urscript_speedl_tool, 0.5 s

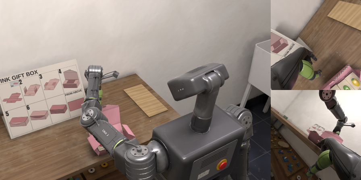R 15 1191 1030, -69 67 26, -63 -74 25, 72, tips 15 -12 123, 16 105 124, 6 44 74, -10 40 66, -22 39 60. L -134 1049 1253, 13 91 -39, 28 -41 -87, 22, tips 15 -21 124, 15 -73 126, 6 -44 74, -10 -40 66, -22 -39 60. Base. Camera 1166, 3 60 80, 100 -5 0

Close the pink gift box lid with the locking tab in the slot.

speedl(in_tool([-0.014, 0.011, 0.008, 0.00, 0.00, 0.00]), a=5) # right
rq_move(65) # right
set_thumb([0.000, 0.000, 0.000]) # right
set_index([0.000, 0.000, 0.000]) # right
set_middle([0.000, 0.000, 0.000]) # right
set_ring([0.000, 0.000, 0.000]) # right
set_little([0.000, 0.000, 0.000]) # right
speedl(in_tool([0.006, 0.027, 0.021, -0.01, -0.01, -0.01]), a=5) # left
rq_move(135) # left
set_thumb([0.000, 0.032, 0.000]) # left
set_index([0.000, -0.031, -0.002]) # left
set_middle([0.000, 0.000, 0.000]) # left
set_ring([0.000, 0.000, 0.000]) # left
set_little([0.000, 0.000, 0.000]) # left
set_base([0.000, 0.000, 0.000])
